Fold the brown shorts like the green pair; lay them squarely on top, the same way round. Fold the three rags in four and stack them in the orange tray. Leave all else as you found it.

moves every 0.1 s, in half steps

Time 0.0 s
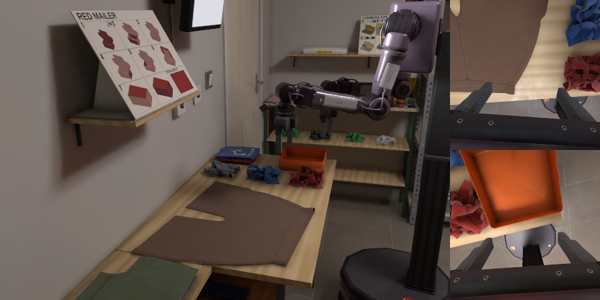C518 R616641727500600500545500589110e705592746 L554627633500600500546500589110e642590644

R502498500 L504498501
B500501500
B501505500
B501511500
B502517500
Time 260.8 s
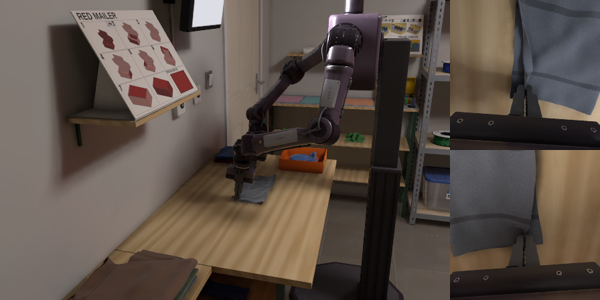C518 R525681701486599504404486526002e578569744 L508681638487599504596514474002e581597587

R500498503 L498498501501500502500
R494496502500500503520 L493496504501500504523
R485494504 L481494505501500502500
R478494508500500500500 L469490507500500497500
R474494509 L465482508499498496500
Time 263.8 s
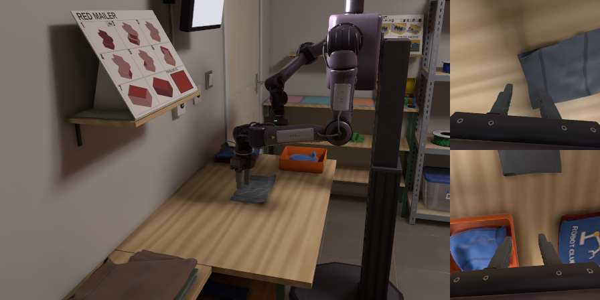C518 R556651728493600502405492530044e601551779 L514666632498600500559501581041e598602605

R547492529 L514506499502468499500
R546492527500500500505 L514506499499470498500
R542494525 L513506497499472498500
R538496523 L510506497500474500500
R532498520 L510506500502478499500
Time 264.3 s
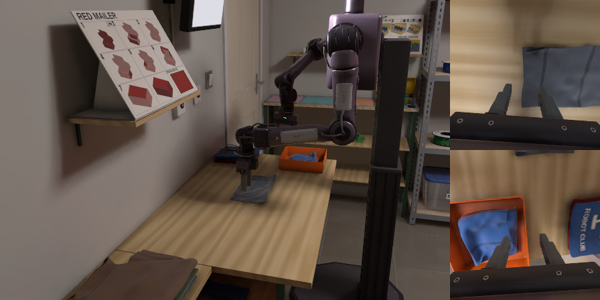C518 R567650736492600502405492530049e614547785 L517668632499600500535500594044e601602605

R526498515 L510504500502484499500
R520498512 L507504499500488500500
R515498509501500502500 L504502499500490500500
R508498504
L502500499
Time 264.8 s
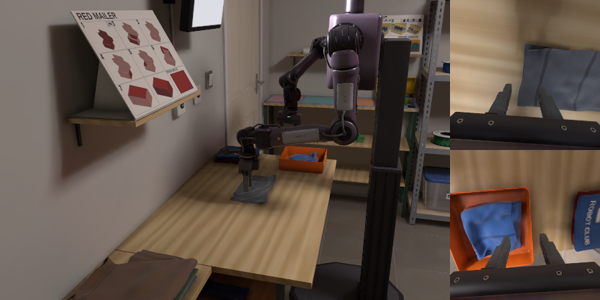C518 R571650738492600503405491530049e620546787 L518669632500600500526500597044e603602605

hold
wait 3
R502498496 L502498496
L501500494
hold
hold
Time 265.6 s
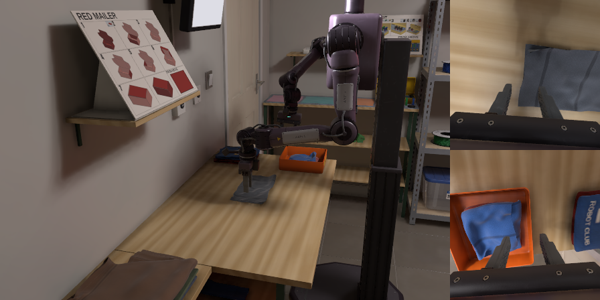C518 R571650738492600503405491530049e619546787 L518669632500600500526500597044e603602605

hold
L500516500503500500500
L500536503504500499500
L498544504506500498500
L498544504507502499500
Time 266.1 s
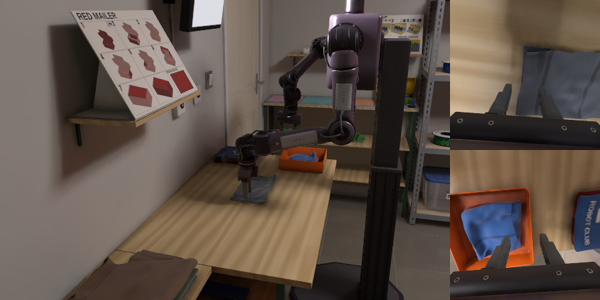C518 R571650738492600503405491530049e619546787 L517677633501600504526496596044e601602606

L500534503
L500520500
L502514499
L502514499
L502512499
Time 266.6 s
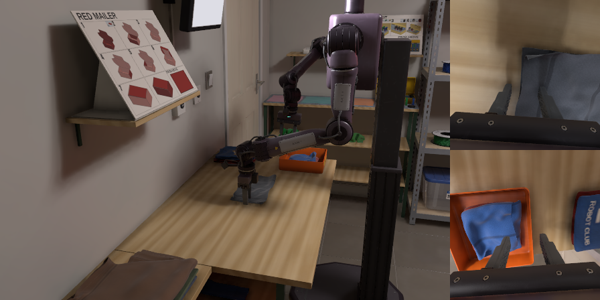C518 R571650738492600503405491530049e619546787 L517683633501600505527495596044e599602605

L502506499
L502504499
hold
L502504499502500499500
hold
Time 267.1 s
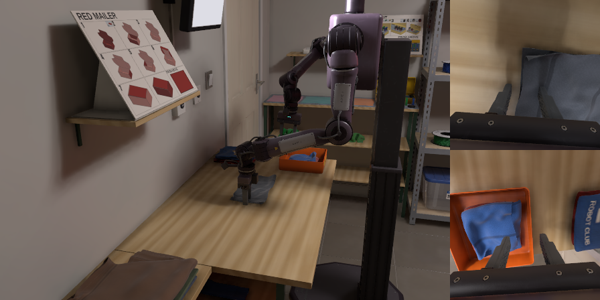C518 R571650738492600503405491530049e619546787 L517683633501600505527495596044e598602605

hold
L502504499502500499494
L503504500503500500488
L504504505
L504504507503500500481
L506502511504500499500
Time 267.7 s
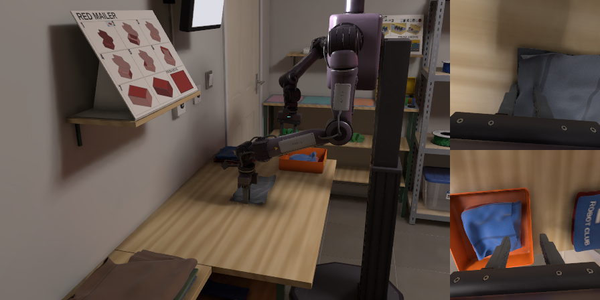C518 R571650738492600503405491530049e619546787 L517683634501600505527495596026e598602605

L506502508504500499493
L505502509504500499500
L505502506503500497494
L506502508506500498500
L505502506506500498495
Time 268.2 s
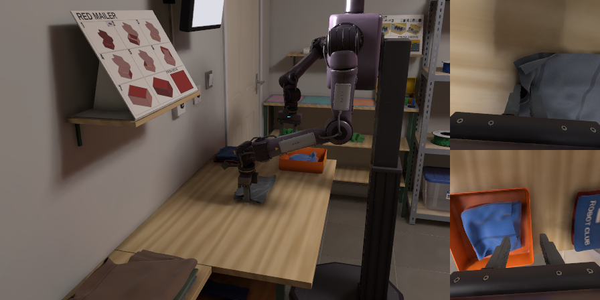C518 R571650738492600503405491530049e619546787 L518683636503600509527490596009e599602608

L505502506506500498500
L504504505507500499495
L504502505507500499500
L504502502506500498500
hold
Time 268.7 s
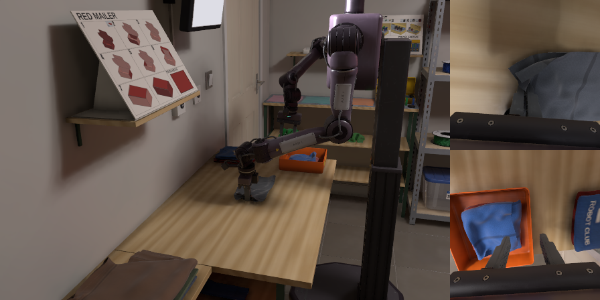C518 R571650738492600503405491530049e619546787 L518683637504599515527485595003e599602611

hold
hold
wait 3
Le491502489
Le482502476
L502502499e475500466
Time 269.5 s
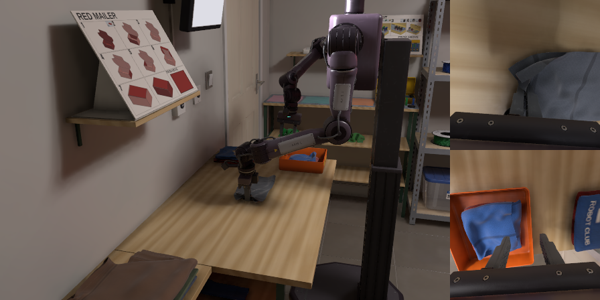C518 R571650738492600503405491530049e619546787 L518683638504599515527485595003e598602609

Le471498465
Le468496461
Le463494458
Le462490457
Le460488455
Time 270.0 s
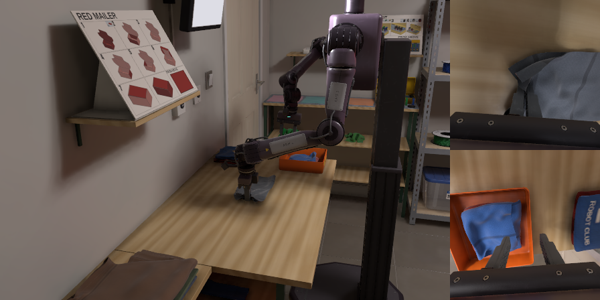C518 R571650738492600503405491530049e619546787 L518683638504599515527485595003e589601598

L502500499e468490467
L503494500e486496486
L504486505498500501500
L504478507
L506472511496500501500
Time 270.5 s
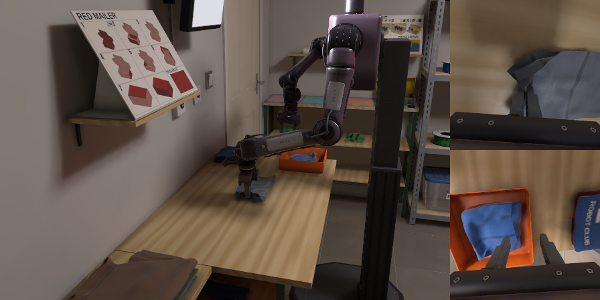C518 R571650738492600503405491530049e619546787 L519680639504599514527486595003e587600594

L506470513
L507466518496500501500
L507464521494500502500
L509462526493500501500
L510460531493500501500
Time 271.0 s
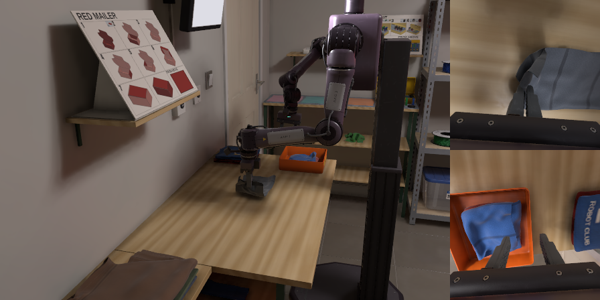C518 R571650738492600503405491530049e619546787 L521670645502600508527491596003e589601601

L511458535494500502500
L512458537494500502500
L512460539493500501500
L512464542493500501500
L514474543494500502500
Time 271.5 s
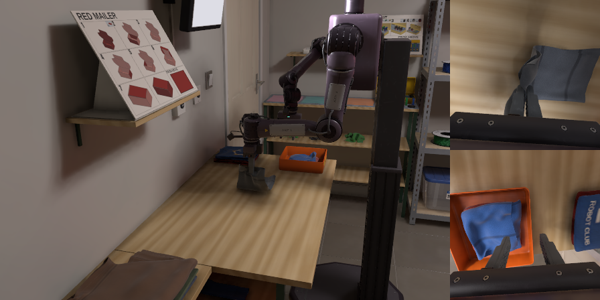C518 R571650738492600503405491530049e619546787 L523660657501600502527498596003e592602615

L514484543494500502500
L514494543491500502500
L514502545490500503500
L513508547490500503500e457494502
L514514548490500503500
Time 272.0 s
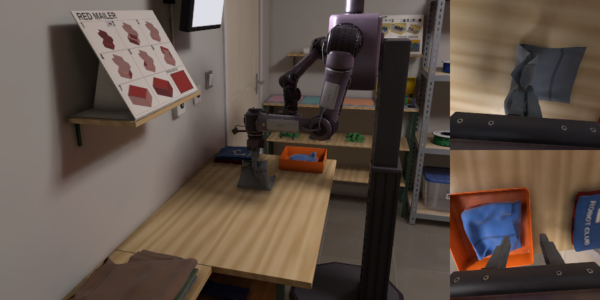C518 R571650738492600503405491530049e619546787 L527659669498600494527507596003e587601617

L515516547487500503500
L517518546488500502500
L516520544490500503500
L513522541493500504500
L512524537494500502500
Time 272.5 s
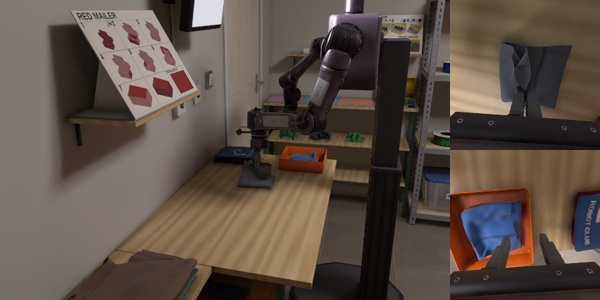C518 R571650738492600503405491530049e619546787 L531666683495598482526519595003e577598621

L511526532494500502500
L509528529494500502500
L509528526494500502500
L508526522
L507526518497500503500
